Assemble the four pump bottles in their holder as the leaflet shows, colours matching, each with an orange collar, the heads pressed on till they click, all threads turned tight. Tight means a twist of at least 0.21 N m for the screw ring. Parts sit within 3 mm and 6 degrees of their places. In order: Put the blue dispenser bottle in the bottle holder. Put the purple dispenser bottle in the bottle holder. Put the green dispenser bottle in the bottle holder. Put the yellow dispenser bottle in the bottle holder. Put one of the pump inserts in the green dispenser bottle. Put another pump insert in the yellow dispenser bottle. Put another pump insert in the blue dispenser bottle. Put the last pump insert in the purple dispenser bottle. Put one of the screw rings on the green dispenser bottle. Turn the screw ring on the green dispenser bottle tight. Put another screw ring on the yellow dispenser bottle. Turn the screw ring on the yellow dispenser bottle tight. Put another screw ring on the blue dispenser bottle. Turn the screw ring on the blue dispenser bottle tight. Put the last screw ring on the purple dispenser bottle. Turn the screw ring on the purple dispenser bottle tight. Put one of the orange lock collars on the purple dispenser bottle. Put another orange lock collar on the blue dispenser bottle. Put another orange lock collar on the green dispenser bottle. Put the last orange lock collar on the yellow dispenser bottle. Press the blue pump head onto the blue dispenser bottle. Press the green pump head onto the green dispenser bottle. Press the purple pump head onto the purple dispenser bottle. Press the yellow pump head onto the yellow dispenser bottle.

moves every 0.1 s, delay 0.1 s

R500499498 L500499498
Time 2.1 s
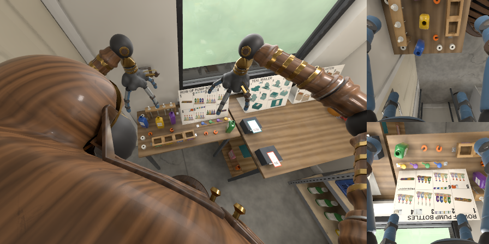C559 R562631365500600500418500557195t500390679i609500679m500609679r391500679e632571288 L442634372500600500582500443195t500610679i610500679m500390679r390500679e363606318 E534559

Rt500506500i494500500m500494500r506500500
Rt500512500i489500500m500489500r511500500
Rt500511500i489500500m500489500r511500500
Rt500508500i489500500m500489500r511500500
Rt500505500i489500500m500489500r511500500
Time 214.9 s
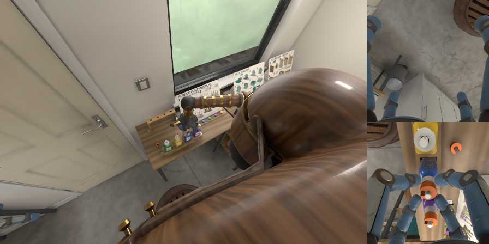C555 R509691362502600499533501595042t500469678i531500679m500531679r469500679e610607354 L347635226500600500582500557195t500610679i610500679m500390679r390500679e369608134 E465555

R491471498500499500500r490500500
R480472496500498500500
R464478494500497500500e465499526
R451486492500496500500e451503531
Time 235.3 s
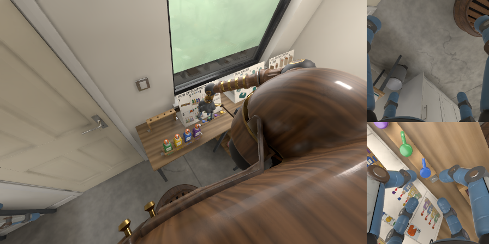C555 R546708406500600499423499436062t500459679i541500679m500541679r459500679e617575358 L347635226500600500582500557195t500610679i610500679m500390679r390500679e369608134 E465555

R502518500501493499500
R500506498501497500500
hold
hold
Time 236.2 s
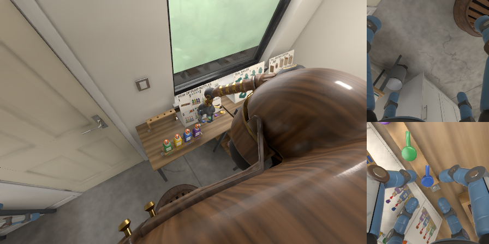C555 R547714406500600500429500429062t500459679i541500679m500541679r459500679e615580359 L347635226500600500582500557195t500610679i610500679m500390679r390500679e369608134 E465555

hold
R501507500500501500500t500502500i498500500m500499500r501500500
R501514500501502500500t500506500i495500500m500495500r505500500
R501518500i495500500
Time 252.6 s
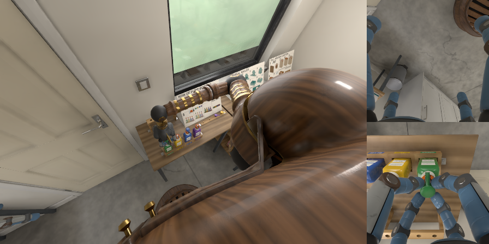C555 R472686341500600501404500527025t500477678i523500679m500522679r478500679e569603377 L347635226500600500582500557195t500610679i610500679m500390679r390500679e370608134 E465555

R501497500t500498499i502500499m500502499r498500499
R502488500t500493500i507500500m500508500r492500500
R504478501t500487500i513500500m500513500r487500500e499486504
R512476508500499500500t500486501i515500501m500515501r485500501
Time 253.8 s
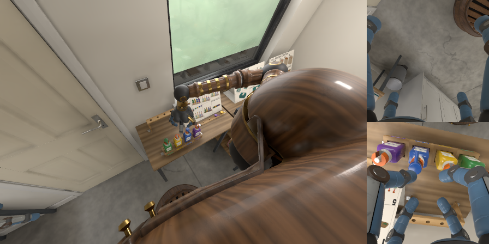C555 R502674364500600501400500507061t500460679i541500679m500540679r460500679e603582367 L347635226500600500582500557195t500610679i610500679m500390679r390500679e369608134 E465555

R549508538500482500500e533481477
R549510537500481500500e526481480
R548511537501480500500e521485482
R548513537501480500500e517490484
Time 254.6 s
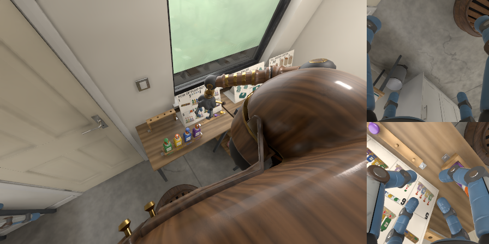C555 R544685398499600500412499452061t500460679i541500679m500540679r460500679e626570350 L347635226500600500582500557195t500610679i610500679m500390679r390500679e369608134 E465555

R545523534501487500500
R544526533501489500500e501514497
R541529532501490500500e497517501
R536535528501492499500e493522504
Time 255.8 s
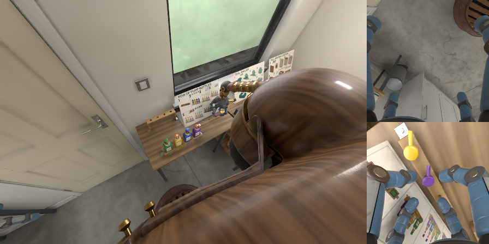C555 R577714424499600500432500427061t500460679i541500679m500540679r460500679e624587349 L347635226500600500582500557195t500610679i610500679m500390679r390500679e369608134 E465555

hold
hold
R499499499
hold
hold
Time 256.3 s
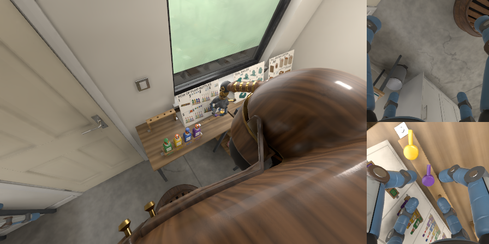C555 R577714424500600500432500427061t500460679i541500679m500540679r460500679e624587349 L347635226500600500582500557195t500610679i610500679m500390679r390500679e369608134 E465555

hold
R500507498500502499500t500505500i494500500m500496500r504500500
R500514498499504499500
R500518499500504500500t500505500i494500500m500496500r504500500
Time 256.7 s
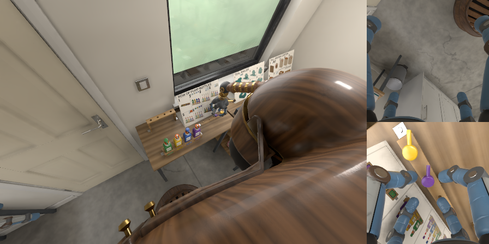C555 R577715424500600500431500428059t500461679i539500679m500540679r460500679e623588349 L347635226500600500582500557195t500610679i610500679m500390679r390500679e369608134 E465555

R501517500t500505500i494500500m500496500r505500500
R501514498500500500500t500505500i494500500m500496500
R501509498t500505500i494500499m500496500r505500500
R500504499t500505500i494500499m500495500r504500500
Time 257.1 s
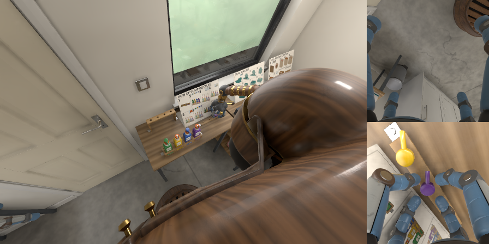C555 R577723424500600500429500430045t500469679i531500679m500534679r467500678e621594349 L347635226500600500582500557195t500610679i610500679m500390679r390500679e369608134 E465555

Rt500505500i494500500m500495500r504500500
Rt500505500m500495500r504500500
Rt500505500i495500500m500495500r504500500
Rt500505500i494500500m500495500r504500500
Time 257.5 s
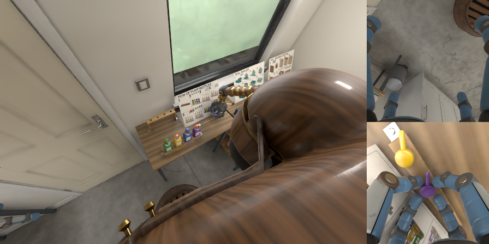C555 R577724424500600500429500430033t500475679i525500679m500528679r472500679e620595349 L347635226500600500582500557195t500610679i610500679m500390679r390500679e369608134 E465555

Rt500505500i494500500m500495500r504500500
Rt500506500i494500500m500495500r505500500
Rt500500499i500500499m500495500r505500500
Rt500504498i494500497m500496498r503500498
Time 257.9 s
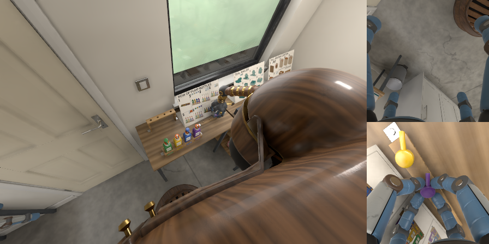C555 R577724424500600500429500430025t500479680i521500680m500524679r476500679e620595349 L347635226500600500582500557195t500610679i610500679m500390679r390500679e369608134 E465555

Rt500509495i487500493m500490494r509500495
Rt500511495i484500492m500487493r512500493
hold
R500497499
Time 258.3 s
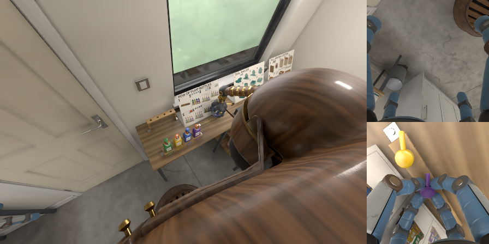C555 R577724424500600500429500430023t500480679i520500679m500523679r477500678e620595349 L347635226500600500582500557195t500610679i610500679m500390679r390500679e369608134 E465555

R499488499e502491501
R498476498500501500500e505482501
R493463492500503500500t500510495m501487493e510475498
R488456485500506500500i485499492e513471495
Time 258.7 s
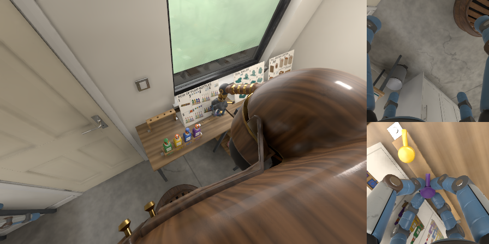C556 R576718423500600500428500431023t500480679i520500679m500523679r477500678e622591349 L347635226500600500582500557195t500610679i610500679m500390679r390500679e369608134 E465555

R481455478500511500500e512470495
R475458473500515500500t500511494i483499491m501485492r514499493
R471463469499519501500t500512493i481499490m501484491r515499492
R468466466499523501500t500513493m501483491r516500491
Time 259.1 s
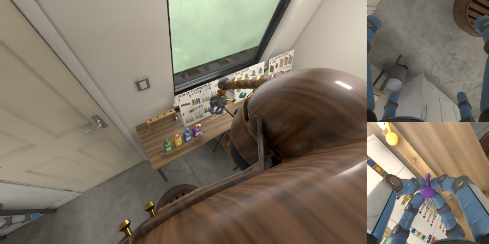C555 R567699414501600501416501445022t500480679i520500679m500522678r477500678e628578347 L347635226500600500582500557195t500610679i610500679m500390679r390500679e369608134 E465555

R466470464499527500500e503488498
R466473463499529500500e501490500
R464475462499529501500e500494501
R463478461499528501500
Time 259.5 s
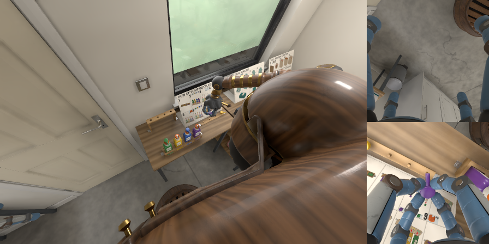C555 R554688400501600501403501477022t500480679i520500679m500522678r478501678e630572345 L347635226500600500582500557195t500610679i610500679m500390679r390500679e369608134 E465555

R463480461499524501500
R463483461499520500500
R464488462499515500500
R468493466499510500500e487508514
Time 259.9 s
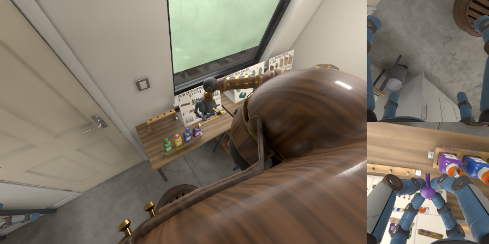C555 R536678382501600501401500517022t500480679i520500679m500522678r478501678e629573346 L347635226500600500582500557195t500610679i610500679m500390679r390500679e369608134 E465555

R477501475499506501500
R486507484499504501500
R494506491t500511495i483499491m500486493r513499494
Rt500509495i486499492m500488494r510499495
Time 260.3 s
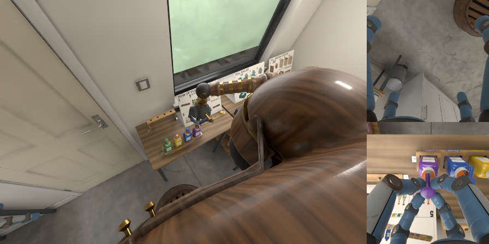C555 R527679373500600500403500526022t500480679i520500679m500522678r478501678e625578351 L347635226500600500582500557195t500610679i610500679m500390679r390500679e369608134 E465555

hold
Ri486499493
hold
hold
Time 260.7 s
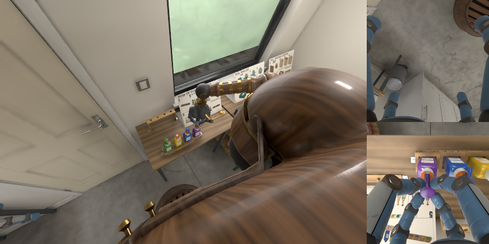C555 R527679372500600500403500526023t500480679i520500679m500522678r477500678e624578351 L347635226500600500582500557195t500610679i610500679m500390679r390500679e369608134 E465555

R501500500
R502500500
hold
hold
hold
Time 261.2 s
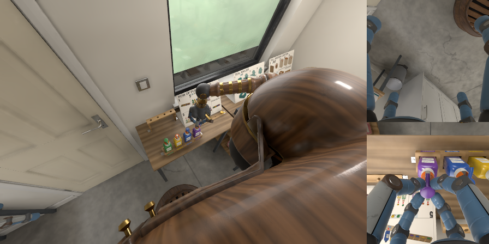C555 R527679372500600500403500526023t500480679i520500679m500522678r477500678e624578350 L347635226500600500582500557195t500610679i610500679m500390679r390500679e369608134 E465555

R500506498500502500500
R501512498501503500500
R501512498501502500500
R501508498500501500500
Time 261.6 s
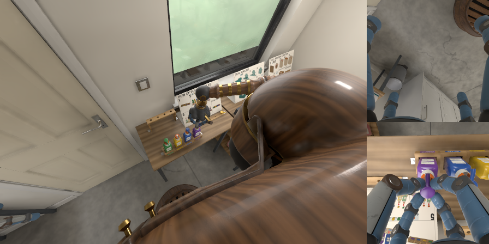C555 R527683372500600500404500529023t500480679i520500679m500522678r477500678e624581350 L347635226500600500582500557195t500610679i610500679m500390679r390500679e369608134 E465555

R501506499
R501507500t500510495i485499492m501488494r512499494
R500508500t500511495i483499491m501486493r513499494
R500509499t500512494i482499490m501484492r515499493
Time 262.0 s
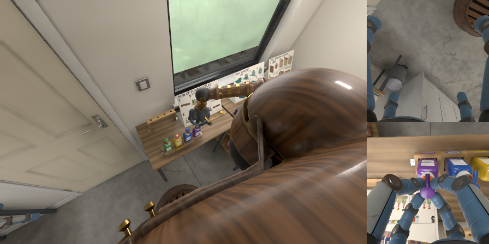C555 R527685372500600500404500529022t500480679i519500679m500522678r477500678e624583350 L347635227500600500582500557195t500610679i610500679m500390679r390500679e369608135 E465555

R501508499t500513494i481499490
Rt500513493r515500492
R501502499
R501499499
hold
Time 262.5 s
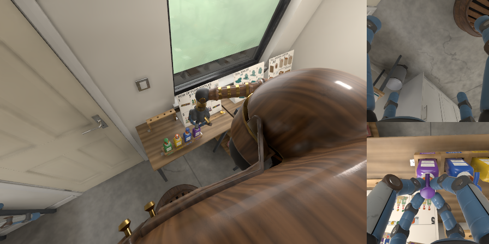C555 R527686372500600500404500529022t500480679i519500679m500522678r478500678e624583350 L347635227500600500582500557195t500610679i610500679m500390679r390500679e369608135 E465555

Rt500511494i483499491m501486493r513499494
Rt500510495i485499492m501488494r511499495
Ri486499493m501489495r510499496
Rr510499495
hold
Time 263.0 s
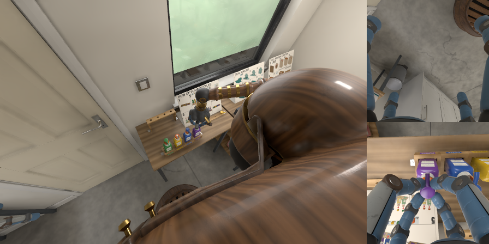C555 R527685372500600500404500529023t500480679i520500680m500523679r477500678e624583350 L347635226500600500582500557195t500610679i610500679m500390679r390500679e369608134 E465555

Rt500505498i493499497m501494498r505500498
Rt500499500i499500500m500499500r500500501
Ri501500500m500501500r499500500
Rt500499499i501500499m500502499r499500499
R500500500t500499499i502500499m500502499r498500499
R500499500500499500500t500498500i503500500m500503500r497500500
R501493499t500491500i510500500m500508501r491500501
R501484499t500486500i514500500m500513501r486500501
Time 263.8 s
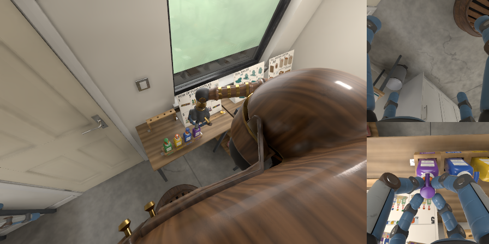C555 R527685372500600500404500529029t500477679i523500679m500525678r474500678e624583350 L347635226500600500582500557195t500610679i610500679m500390679r390500679e369608134 E465555

R505480503500499500500t500485500i516500500m500515501r485500501
R513482511500497500500m500510500r491500500
R523488521500495500500m500504500r497500500e509479493
R535495531500492500500
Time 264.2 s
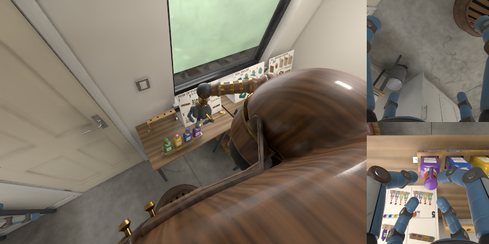C555 R529678374500600500403500526060t500461679i539500679m500540679r459500679e626578349 L347635226500600500582500557195t500610679i610500679m500390679r390500679e369608134 E465555

R541502537500488500500
R544507540500484500500
R544510541500480500500
R544512540501477500500e506494493
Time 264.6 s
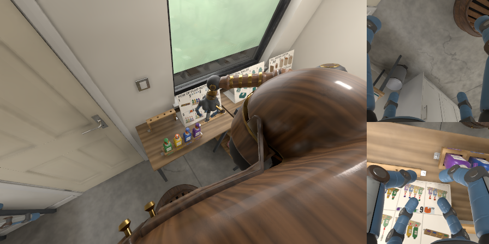C555 R546679389500600500400500509061t500460679i541500679m500541679r459500679e631571343 L347635226500600500582500557195t500610679i610500679m500390679r390500679e369608134 E465555

R543515539501475500500e502496498
R542517539501473500500e499503501
R541520538501473500500e497509503
R541522537501474500500e495512505
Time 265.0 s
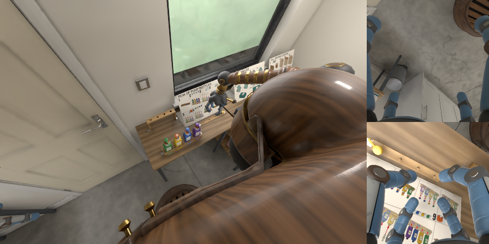C555 R562684405500600499403500477061t500459679i541500679m500541679r459500679e632570342 L347635226500600500582500557195t500610679i610500679m500390679r390500679e369607134 E465555

R540526536501477499500e492517508
R538529535502481499500e491521508
R534533532502485500500e488527510
R530537527501488499500e485530511
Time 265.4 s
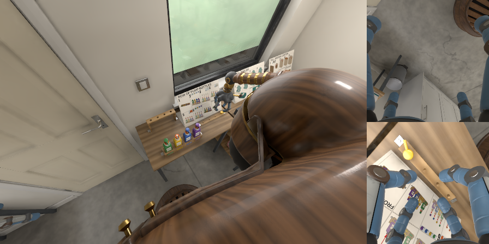C555 R580695421499600499418499443061t500459679i541500679m500541679r459500679e629578344 L347635226500600500582500557195t500610679i610500679m500390679r390500679e369608134 E465555

R522537519501492499500e485529509
R511531510502495499500e488522507
R504520504
R500508500
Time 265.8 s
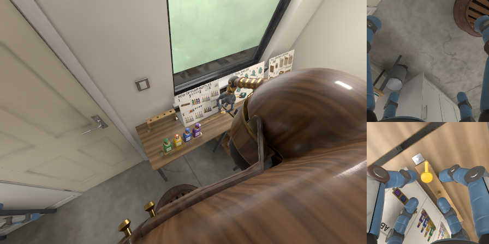C556 R592712432499600499429498430061t500459679i541500679m500541679r459500679e623589348 L347635226500600500582500557195t500610679i610500679m500390679r390500679e369608134 E465555

hold
hold
hold
R500499499500499500500
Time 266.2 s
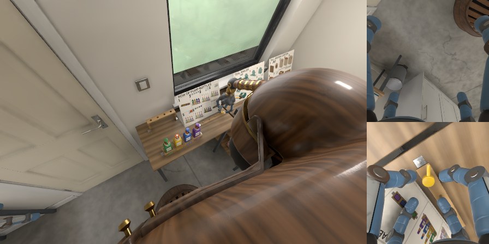C555 R592715433500600500429500430061t500459679i541500679m500541679r459500679e623591348 L347635226500600500582500557195t500610679i610500679m500390679r390500679e369608134 E465555

R500500499t500503500i496500500m500497500r503500500
R499507498t500506500i494500500m500495500r505500500
R498514498i494500500m500495500r505500500
R499517498t500506500i494500500m500494500r505500500
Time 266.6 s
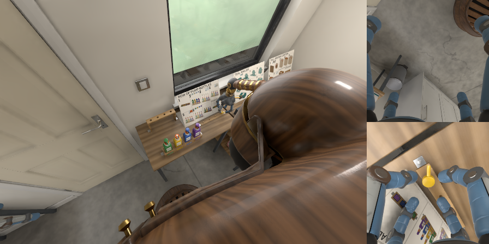C555 R592715433500600500429500429058t500461679i539500679m500539679r460500679e623592348 L347635226500600500582500557195t500610679i610500679m500390679r390500679e369608134 E465555

R501516499t500505500i494500500m500494500r505500500
R500514499t500506500i494500500m500494500r505500500
R500509499t500506500i493500500m500494500r505500500
R500504499t500506500i493500499m500494500r505500500
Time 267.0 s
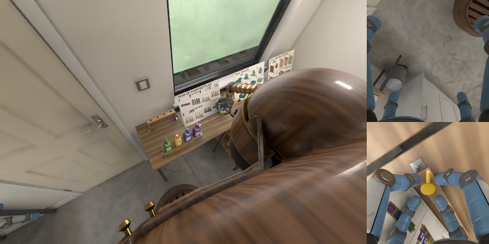C556 R592723432500600500429500429042t500470679i531500680m500531679r468500679e620597349 L347635226500600500582500557195t500610679i610500679m500390679r390500679e369608134 E465555

Rt500506499i493500499m500494499r505500500
Rt500506500i494500500m500494500r505500500
Rt500505500i495500500m500494500r505500500
Rt500505500i494500500m500495500r505500500
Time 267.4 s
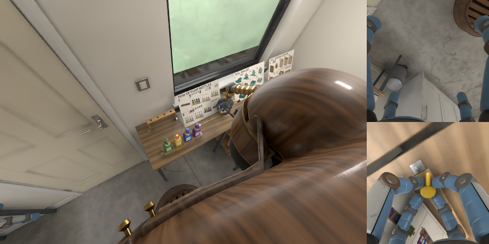C555 R592725432500600500429500429027t500478679i523500679m500524679r474500679e620598349 L347635226500600500582500557195t500610679i610500679m500390679r390500679e369608134 E465555

Rt500500499i499500499m500499499r505500499
Rt500502499i497500499m500497499r501500500
Rt500507497i490500495m500490495r507500496
Rt500511495i484500492m500484492r513500493
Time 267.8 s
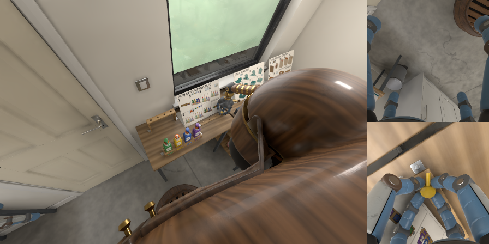C555 R592724433500600500429500429025t500478679i522500680m500523680r477500679e620598349 L347635226500600500582500557195t500610679i610500679m500390679r390500679e369608134 E465555

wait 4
R499498498
hold
hold
Rt500511494i484501491m501484492r513500493
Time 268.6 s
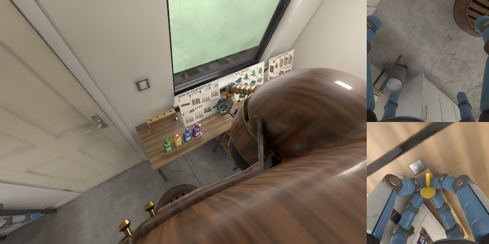C556 R592724432500600500429500429022t500480679i521499679m500522679r478500678e620598349 L347635226500600500582500557195t500610679i610500679m500390679r390500679e369608134 E465555

Rt500512493i482501490m501482491r515500492
R499497499t500514493i481501489m501481490r517500491
R499487498t500513493e503490502
R497474497500501500500e507481501
R491462492500502500500e512474497
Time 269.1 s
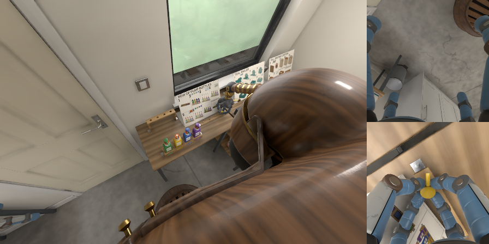C556 R592721432500600500429500429022t500480679i520500679m500522679r478500678e620596349 L347635226500600500582500557195t500610679i610500679m500390679r390500679e369608134 E465555

R484455486500504500500t500512494i483500491m500483491r515500492e515469494
R475455478500505501500t500511495i484500492m501484492r513500493e514470494
R467459472499507501500t500512494i483500491m501483491r515500492e512471493
R463465469499509500500t500513493i481500489m501481490r517500491e507475497
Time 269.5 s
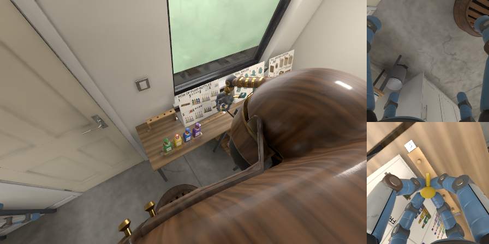C555 R585705427500600501426501433022t500480679i520500679m500522679r478500678e627583346 L347635226500600500582500557195t500610679i610500679m500390679r390500679e369608134 E465555

R461470467499510500500e504480499
R458473466499512501500e502484500
R457475465499514501500e500486502
R457477464499516501500
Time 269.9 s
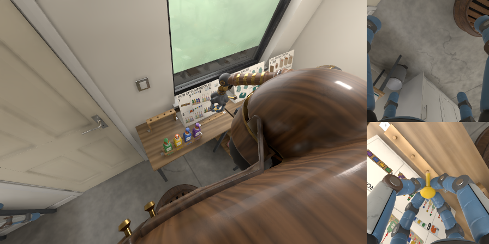C555 R565690411500600501415501448022t500480679i520500679m500522679r478500678e630573344 L347635226500600500582500557195t500610679i610500679m500390679r390500679e369608134 E465555

R456479463499517501500
R455481463499518500500
R455483463499519500500e488502513
R455485463499519501500e487503514
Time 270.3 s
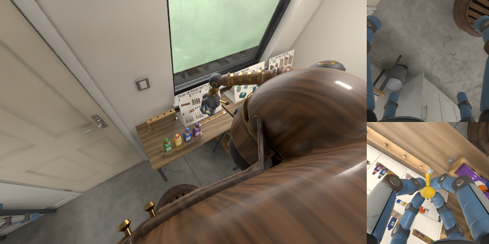C555 R548682398500600501405501468022t500480679i520500679m500522679r478500678e629570346 L347635226500600500582500557195t500610679i610500679m500390679r390500679e369607134 E465555

R455486463499518501500e485505516
R455488463499517501500
R455489463499516500500
R454491462499515500500
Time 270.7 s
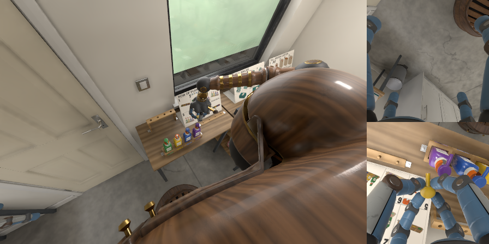C555 R528676382500600501400500496022t500480679i520500679m500522679r478500678e623573353 L347635226500600500582500557195t500610679i610500679m500390679r390500679e369608134 E465555

R454492462499513501500e468515525
R454495462499511501500
R455498463500509500500
R457503464500507500500
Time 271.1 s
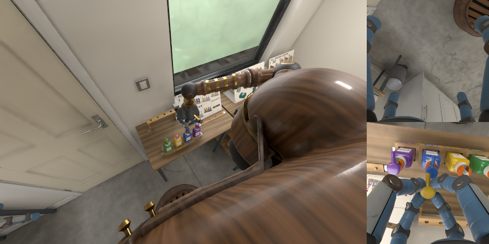C555 R506673364500600500402500518022t500480679i520500679m500522679r478500678e610579363 L347635226500600500582500557195t500610679i610500679m500390679r390500679e369608134 E465555

R461508467499505501500
R473513476499503501500
R485515485500502501500e479515506
R494510493t500511494i484500492m501483492r514499493
